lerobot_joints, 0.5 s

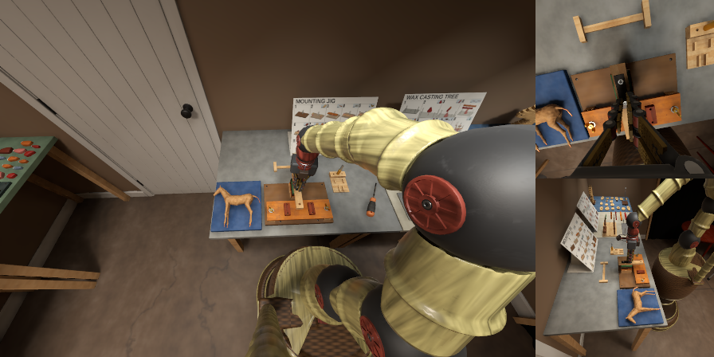R joints -9 -11 31 115 0 45 -164, 420 60 132, -1 -1 -100, -12 -99 1, 7. Torso joints 179. Base. Head 0 58. Camera 43 192 805, 52 0 -85, 0 -100 0
{"j1.pos": -8.7, "j2.pos": -10.9, "j3.pos": 30.9, "j4.pos": 115.4, "j5.pos": -0.3, "j6.pos": 44.8, "j7.pos": -163.9, "grip.pos": 5, "t1.pos": 179.0, "forward.pos": 0.0, "left.pos": 0.0, "turn_left.pos": 0.0, "pan.pos": -0.2, "tilt.pos": 58.4}

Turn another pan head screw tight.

{"j1.pos": -8.3, "j2.pos": -10.9, "j3.pos": 31.0, "j4.pos": 115.3, "j5.pos": 0.2, "j6.pos": 44.7, "j7.pos": -136.3, "grip.pos": 0, "t1.pos": 179.0, "forward.pos": 0.0, "left.pos": 0.1, "turn_left.pos": 0.0, "pan.pos": -0.2, "tilt.pos": 58.4}
